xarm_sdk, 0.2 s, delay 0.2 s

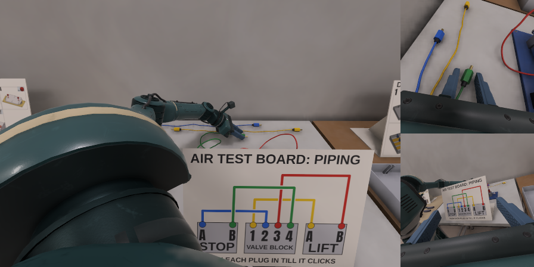R 352 -298 335, 20 98 -10, 96 -21 -16, 110. L 583 479 17, 66 -44 -60, -55 -84 1, 30. Base. Head 55 40. Camera 77 70 544, 43 63 -64, 82 -57 0
right.set_servo_cartesian([352.1, -298.1, 335.2, -122.4, -78.8, 20.6])
right.set_gripper_position(850)
left.set_servo_cartesian([583.4, 478.8, 16.9, 179.2, -52.9, -32.7])
left.set_gripper_position(235)
base.move(0.0, 0.0, 0.0)
head.move(55.5, 39.9)

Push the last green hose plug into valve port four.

left.set_servo_cartesian([583.4, 478.7, 17.1, 179.2, -52.9, -32.7])
left.set_gripper_position(1)
base.move(0.1, 0.0, 0.0)
head.move(55.4, 39.9)
